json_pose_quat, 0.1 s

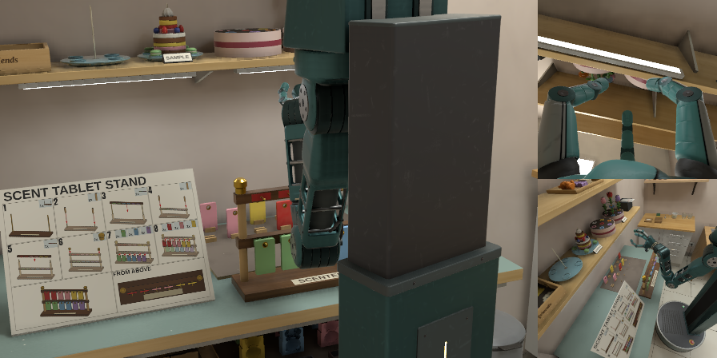R 508 -238 455, 90 -32 30, 22 92 33, 63, tips 0 -40 152, 35 20 153, -34 20 152. Base. Camera -776 693 667, 80 -52 -28, -55 -83 -3
{"arm": {"position": [0.508, -0.238, 0.455], "rotation": [0.806, 0.200, 0.557, 0.004], "gripper": 0.063, "thumb": [0.000, -0.040, 0.152], "index": [0.035, 0.020, 0.153], "middle": [-0.034, 0.020, 0.152]}, "base": [0.000, 0.000, 0.000]}

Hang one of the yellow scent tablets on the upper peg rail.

{"arm": {"position": [0.533, -0.252, 0.426], "rotation": [0.751, 0.202, 0.624, 0.075], "gripper": 0.064, "index": [0.035, 0.021, 0.153]}}
